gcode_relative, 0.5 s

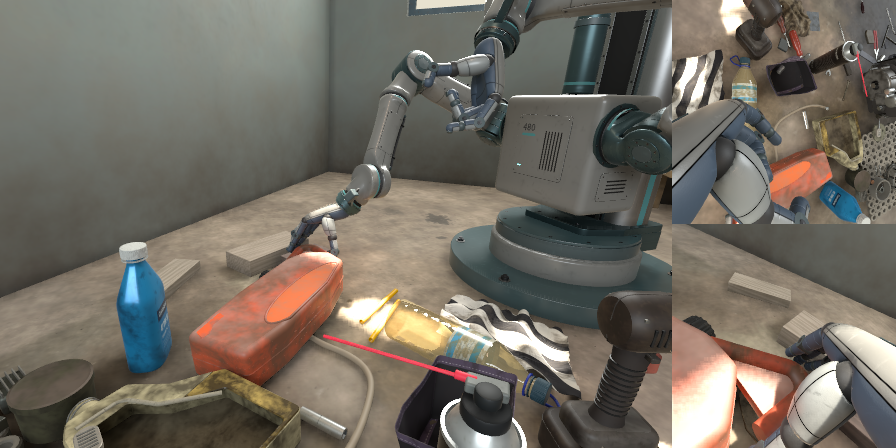R 639 -119 82, 26 21 -94, 74 -67 6, 93, tips 15 -10 122, 21 104 119, 4 105 123, -12 106 119, -28 101 98. L 519 170 422, 91 -11 -39, 29 -50 82, 37, tips 15 -9 114, 15 -86 115, 7 -37 87, -9 -32 78, -18 -32 70. Camera 841 661 426, -30 -90 -32, -95 31 2

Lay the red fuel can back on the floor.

T1 G91 G1 X3.2 Y1.7 Z-9.9
T2 G91 G1 X0.0 Y0.0 Z0.0 A0.0 B0.0 C0.0 S37.3
